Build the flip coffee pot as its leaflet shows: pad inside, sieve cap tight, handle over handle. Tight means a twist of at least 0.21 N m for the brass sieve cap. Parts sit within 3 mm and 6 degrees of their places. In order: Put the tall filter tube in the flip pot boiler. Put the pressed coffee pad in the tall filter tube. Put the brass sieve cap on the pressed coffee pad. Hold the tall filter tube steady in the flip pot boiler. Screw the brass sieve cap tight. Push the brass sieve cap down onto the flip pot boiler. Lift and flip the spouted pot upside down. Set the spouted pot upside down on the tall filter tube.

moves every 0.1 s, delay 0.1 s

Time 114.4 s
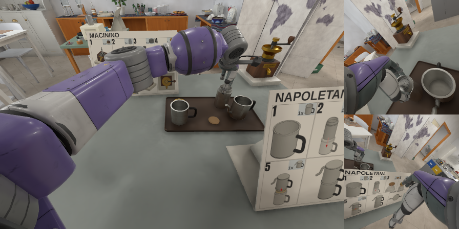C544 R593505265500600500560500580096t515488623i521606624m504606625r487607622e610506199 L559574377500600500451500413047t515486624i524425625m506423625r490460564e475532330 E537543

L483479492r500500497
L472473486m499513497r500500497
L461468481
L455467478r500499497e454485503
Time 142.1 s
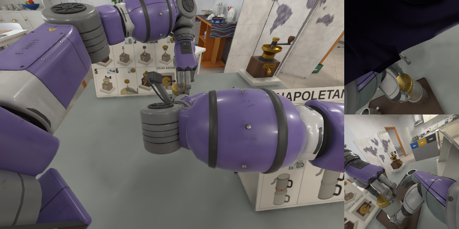C544 R512560337480553582597500524086t515496624i524597626m507598626r490540566e565526268 L508557352500600500486500599053t514487624i523419625m506419625r490457556e453513331 E537543

hold
R499505507t500504500i500498500m500498500e497510501
R497510515t500506500i500496500m500495500e494519502
R495516524t500506500i500496500e488520504
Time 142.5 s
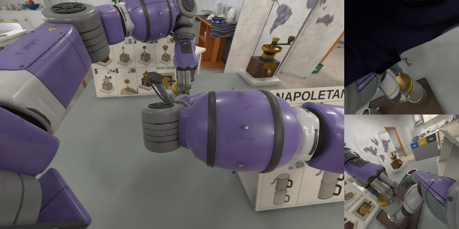C544 R511562340480553582597500524080t515500624i524595626m507596626r490540566e564529268 L508557352500600500486500599053t514487624i523419625m506419625r490457556e453514331 E537543

R494518528t500506500i500496500m500495500e485520504
R495516525t500506500i500496500m500495500e485522503
R496512518t500506500i500496500m500495500
R498508511t500505500i500496500m500495500
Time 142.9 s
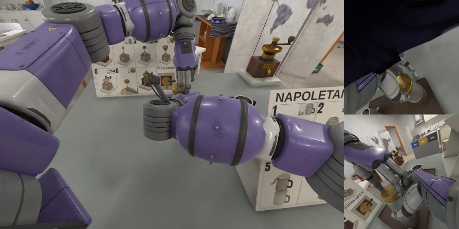C544 R510568349480554582597500523069t515506624i524590626m507590626r490540566e560536269 L508557352500600500486500599053t514487624i523419625m506419625r490457556e453513331 E537543

R499504505t500505500i500496500m500495500
Rt500505500i500496500m500495500
Rt500499500i500496500m500495500
Ri500496500m500495500
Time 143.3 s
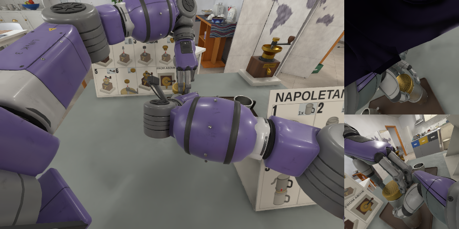C544 R509570351480553582597500524059t515510624i524584626m507584626r490540566e558537270 L508557352500600500486500599053t514487624i523419625m506419625r490457556e453514331 E537543

Ri500496500m499500500
Ri500495500m500501500
Rt500501500i500499500
Rt500515499i500494499m500492498r500500498
Rt501529496i499488498m500485497r500500497
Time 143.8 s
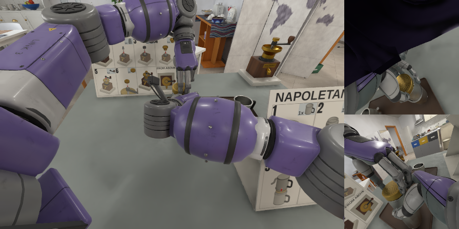C544 R509569351480553582597500524059t515508624i524582626m506583626r490540566e558537270 L508557352500600500486500599053t514487624i523419625m506419625r490457556e453514331 E537543

Rt503538491i498481497m499481495 Lt502471494i499515498m501514497
Rr500500497 L500500501500501500500t500490499i499505499m500505499
Rt503538491i498479497m499480495r500500497 Lt500501500i500499500m500499500
Lt500501500
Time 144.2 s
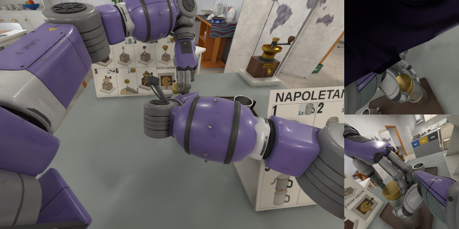C544 R509569351480553582597500524054t515512624i523581625m506581625r490540563e558537270 L508557352500600500487500599055t514488624i523418625m506418625r490457556e454514331 E537543

Rr500500497 L500500500t500502500i500499500m500499500
L500500500500498500500t500502500i499498500m500498500
Rt503539490i499480496r500501497 L500500500500496500500t500506500i499495500m500495500r500501502
L500500500500487500500t501510500i500488500m500489500r500501505
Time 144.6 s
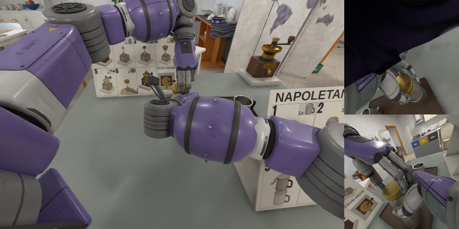C544 R509570351480553582597500524054t515511624i523580626m506580625r490541559e558537270 L508557352500600500484500599062t514492624i523415625m506415625r490457556e453514331 E537543

L500500499500475500500t501508500i501491500r500503506
Rr500501498 L499500499500461500500t501503500i501496500m501496500r500502506e461499494
L500500499501451499500i500502500m500498500r500501505
L501500499501444499500i500502500
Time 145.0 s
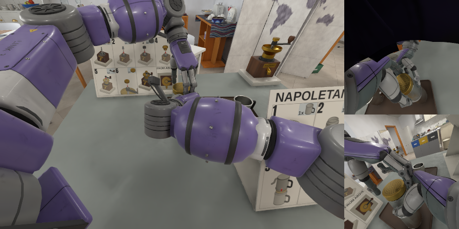C544 R509570351480553582597500524053t515511625i524580625m506580625r490542556e558538270 L508557352499600501438499579076t515499624i524407625m507409625r490460564e439514329 E537543

L500500500500443499500m499497500r500500502
L501500500500443499500e455500481
L501500499500445499500m499497500
L501499499500448499500m500501500
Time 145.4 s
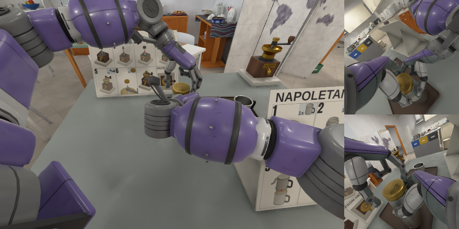C544 R509570351480553582597500524053t515511625i524580625m506580625r490542556e558538270 L508558352499600501400499510075t515499624i524411625m506406625r490460566e420515322 E537543

L501500499499450499500i500497500m500502500
L501500500500451499500
L501500500500451499500e499503500
L501499500500456499500
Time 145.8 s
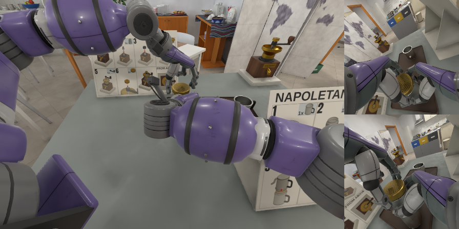C544 R509570351480553582597500524053t515511625i524580625m506580625r490542556e558538270 L508557351500600500418500443076t515499624i524408625m506408625r490460566e416515319 E537543

L501500501500466500500i500501500
L501499501501479500500
L500500500500490500500
hold
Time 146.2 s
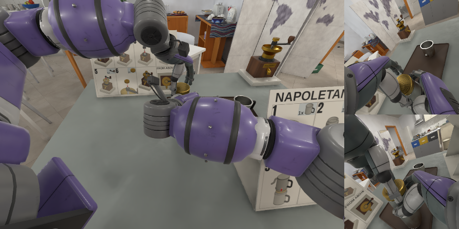C544 R509569351480553582597500524053t515511625i524580625m506580625r490542556e557537270 L509557351501600500442501419076t515499624i524408625m506408625r490460566e419514321 E537543

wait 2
Lt500497500i500502500m500502500
Lt500494500i500505500m500505500
Lt500494500i500505500m500505500
L499499500t500494500i500505500m500505500
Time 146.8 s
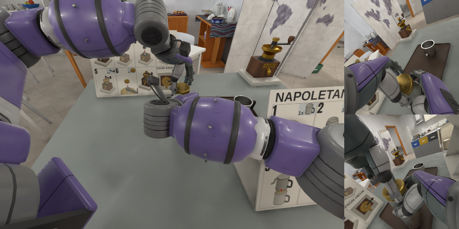C544 R509569351480553582597500524053t515511625i524580625m506580625r490542556e558537270 L509557351500600500442500419068t515495624i524412625m506411625r490460566e419514321 E537543

Lt500495500i500505500m500505500
Lt500495500i500505500m500505500
L500500500500501500500t500495500i500505500m500505500
Rt502539490r500501500 L500500500500504500500t500501500i499500500m500505500
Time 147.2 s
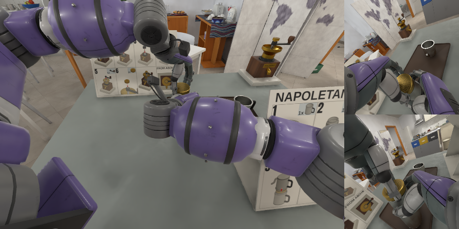C544 R509569351480553582597500524053t515511625i524580625m506580625r490542556e558537270 L508557351500600500442500419058t515490624i524417625m506417625r490460566e419514321 E537543

L500500500500514500500t500494500i500503500m500503500
L500501500500526500500t501478497i499510499m500508498r500500498
L500501500500538500500t502464493i499517498m500514497r500500497
L500500500500545500500t502462490i499519497m500516495
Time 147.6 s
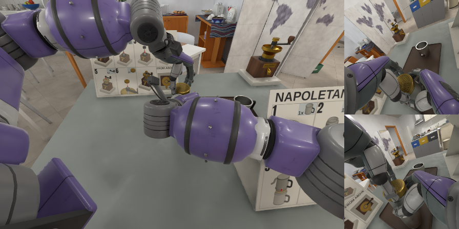C544 R509570351480553582597500524053t515511624i524580625m506580625r490543556e558538270 L509557351500600500423500436055t516488624i524418625m506419625r490460565e416516320 E537543

L500500500500550500500t502462490i498521497m500518496r500500497
L500500500500550500500r500500497e514498508
L501500500500552500500m500519495
L501500500500555500500r500500497
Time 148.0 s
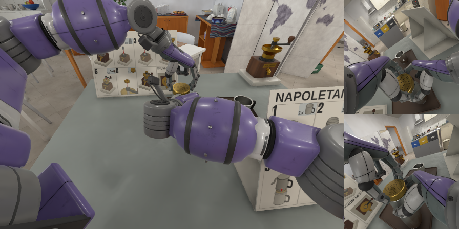C544 R509570351480553582597500524053t514511624i524580625m506580625r490543556e558537270 L508557351499600500400499500053t516487624i524418625m506419625r490460561e421517322 E537543

L501501500500557500500
L500500500500558499500e548497518
L500500499500556500500r500499498
L500500499500555500500
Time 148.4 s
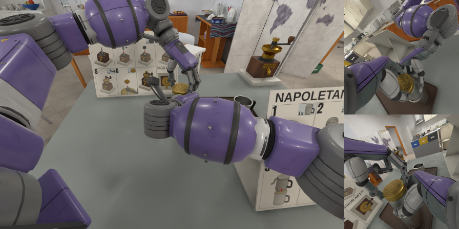C544 R509570351480553582597500523053t514511624i524579625m506580625r490543556e558538270 L508558352500600500424500565053t516487625i524419626m506419625r490460558e433517328 E537543

L501501499500545501500
L500500499500533501500t501462489m500518495r500499499e532497504
L500500499500520501500
L500500499500509501500
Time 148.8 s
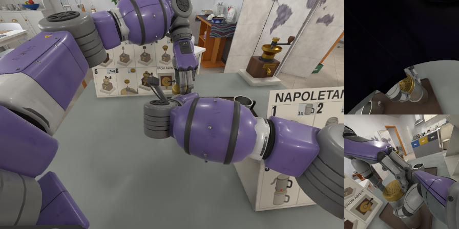C544 R509570351480553582597500523053t514511624i524579625m506580625r490543556e557538270 L509558352501600500479500598053t516487624i524419626m506420625r490459557e451517332 E537543

Lr500499499
hold
hold
Lt500480497i499511499m500509498
Rt505539490m501481496 Lt500501500i500501500m500501500
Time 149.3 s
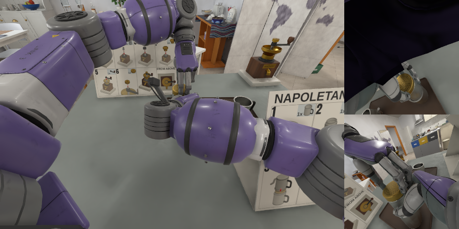C544 R509570351480553582597500523053t514511624i524580625m506580625r490543556e558538270 L509558352501600500486500599053t516487624i524419626m506420625r490457555e453517332 E537543

Li500499500m500499500r500501501
Lt500501500i500498500m500498500
L499500500500499501500i500497500m500497500
L499500500500496500500t500501500i500497500m500497500
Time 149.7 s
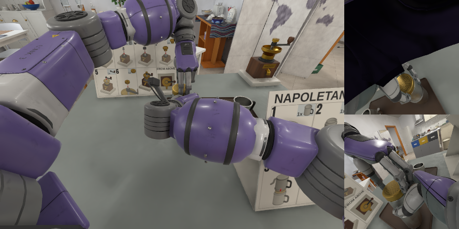C544 R509570351480553582597500524053t515511625i524579625m507580625r490543556e557538270 L509558351500600500486500599059t516490624i524416626m506417625r490458556e453517332 E537543

L500500500500487500500t500508500i500492500m500492500r500501503
L500500500500475500500t499510500i500491500m500490500r500501505
Re500500501 L499501500500461500500t499507500i500494500m501493500r500502506e463500495
L500500500500450500500t499502500i499499500m500495500r500501506
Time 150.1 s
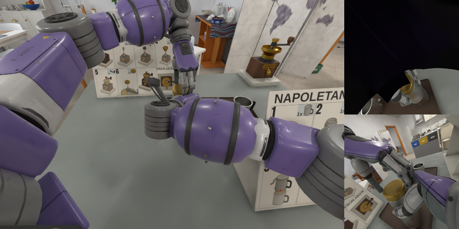C544 R509570351480553582597500524053t515511625i524579625m507580626r490543556e558538270 L508558351499600501453499588075t515499624i524407626m507411625r490460561e444517331 E537543

L500499500500445499500m499495500
L500499500500443499500t500499500i500501500r500500503e448502482
L500501500500443499500m498495500
R499499500 L501501500500443499500
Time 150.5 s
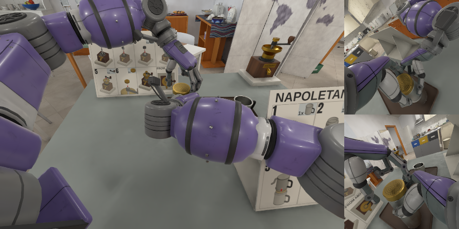C544 R509570351480553582597500524053t515511625i524580625m507580626r490543556e558537270 L508557351499600500404499529075t515499624i524411626m506407625r490460566e424517324 E537543

L501500500500445499500m500500499
L501499500500449499500i499496499m501502500e483496489
L501500500500450499500
L500499500500449499500i500499500
